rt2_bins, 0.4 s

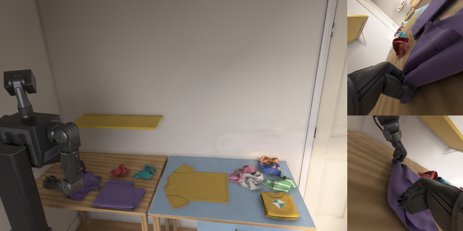R 276 102 837, 19 13 -97, 96 -24 16, 1, tips 13 36 103, 19 49 107, 4 50 104, -10 40 100, -23 43 92. L 505 159 827, 19 -8 -98, -43 89 -16, 1, tips 17 -31 104, 18 -48 106, 3 -42 107, -11 -39 103, -24 -40 92. Base. Camera -815 -1114 1906, 87 33 -36, 33 -94 -5

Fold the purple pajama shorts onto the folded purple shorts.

0 128 129 128 128 128 128 255 128 128 128 128 128 128 128 128 128 128 128 128 128 128 128 128 130 127 128 128 128 255 128 128 128 128 129 128 128 128 128 128 128 128 128 128 128 128 128 128
